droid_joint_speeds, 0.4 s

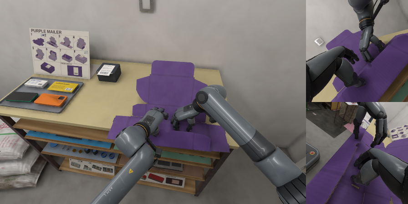R joints 38 29 -36 90 70 -81 -45, 556 -60 871, -3 -9 -100, 1 100 -9, 30, tips 16 24 124, 26 70 125, 6 70 124, -15 70 121. L joints -6 12 -35 121 -15 -47 23, 521 43 921, 44 -16 -89, -84 29 -46, 61, tips 17 -7 123, 27 -85 125, 6 -85 125, -16 -86 121. Torso joints 686. Base. Camera 127 12 1445, 71 11 -70, 15 -99 0

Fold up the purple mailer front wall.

[0.00, 0.00, 0.00, 0.01, 0.00, 0.00, 0.00, 0.62, 0.000, 0.000, 0.000, 0.000, 0.000, 0.000, 0.000, 0.000, 0.000, 0.000, 0.000, 0.000, -0.10, 0.12, -0.06, 0.15, -0.01, 0.10, 0.03, 0.46, 0.000, 0.000, 0.000, 0.000, 0.000, 0.000, 0.000, 0.000, 0.000, 0.000, 0.000, 0.000, 0.001, 0.000, 0.000, 0.000]
